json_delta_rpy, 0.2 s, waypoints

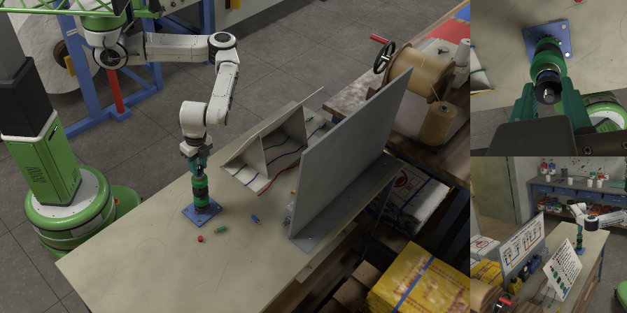R 650 -275 240, 0 0 -100, -64 -76 0, 31. Base. Camera 853 -1180 1231, -6 70 -72, 100 9 0

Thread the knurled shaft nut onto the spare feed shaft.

{"arm": {"position": {"x": 0.3, "y": 0.0, "z": -2.2}, "rotation": {"roll": 0.0, "pitch": -0.1, "yaw": 0.0}, "grip": 0.01}, "base": {"forward": -0.1, "left": -0.2, "turn_left": 0.0}}
